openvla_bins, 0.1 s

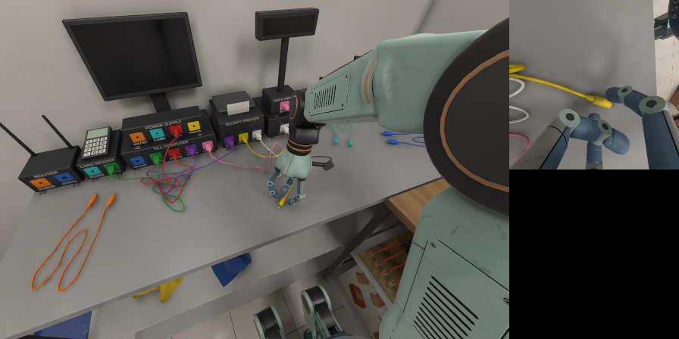R 89 72 570, -12 81 58, -52 45 -73, 36, tips 0 28 102, 21 12 147, -21 13 147. Base. Head -21 47. Camera 490, 0 -68 -73

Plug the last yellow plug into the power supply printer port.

128 129 129 128 128 128 65 128 128 128 128 128 128 128 128 128 128 128 128 128 128
